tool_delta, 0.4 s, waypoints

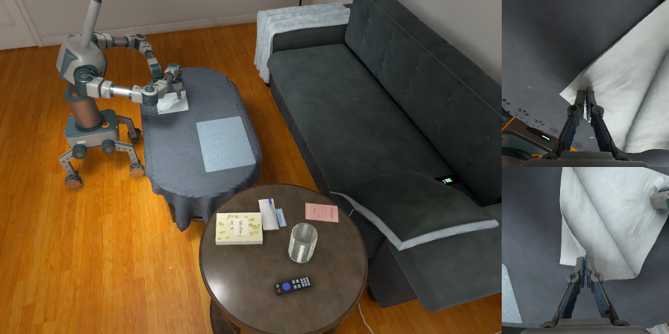R -467 1446 1879, 0 100 1, -43 -1 90, 2. L -614 1504 1963, -1 100 0, 87 1 -50, 2. Base. Camera 1521, 1 75 66, 100 -1 0

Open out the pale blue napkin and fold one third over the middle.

R500500500500500500498 L500502503500500500498 B500500500
